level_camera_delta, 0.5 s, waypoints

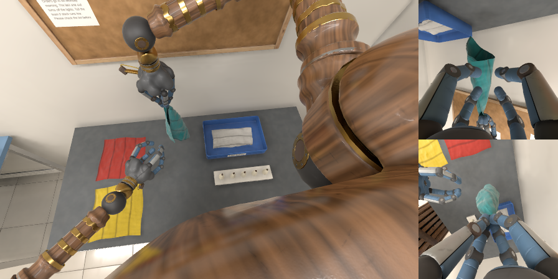R -180 592 451, 0 100 0, 84 0 55, 1, tips 0 -7 183, 11 4 180, 2 14 183, -9 2 183. L -248 794 330, 35 31 88, -74 67 6, 46, tips 0 32 179, 33 0 179, 0 -33 179, -33 0 179. Base. Head -28 64. Camera 1861, 0 90 43, 100 0 0

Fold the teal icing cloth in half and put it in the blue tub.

R501500522499521499499t500529483i468496477m498462473r539498475 L526508536500495500499i500500500m500500500r500500500
